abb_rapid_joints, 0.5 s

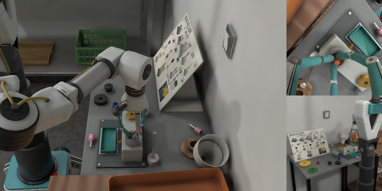R joints 49 64 -67 122 69 -84 -47, 454 -286 80, -1 6 -100, -21 98 6, 10, tips 0 -8 198, 12 5 200, -11 5 200. Torso joints 481. Camera 397 -1047 897, 9 76 -64, 100 -9 3
MoveAbsJ [48.7,63.8,-67.2,122.2,69.5,-84.4,-46.6], vmax, fine, tool0;
g_MoveTo 9.6;
Set_thumb [0.0,-7.7,197.8];
Set_index [12.2,5.5,199.7];
Set_middle [-11.4,5.1,199.6];
Set_torso [481.0];

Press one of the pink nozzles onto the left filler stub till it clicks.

MoveAbsJ [48.8,67.2,-65.7,128.7,70.9,-84.6,-43.7], vmax, fine, tool0;
g_MoveTo 26.6;
Set_thumb [0.0,-21.2,199.2];
Set_index [17.7,9.9,199.7];
Set_middle [-17.1,9.6,199.6];
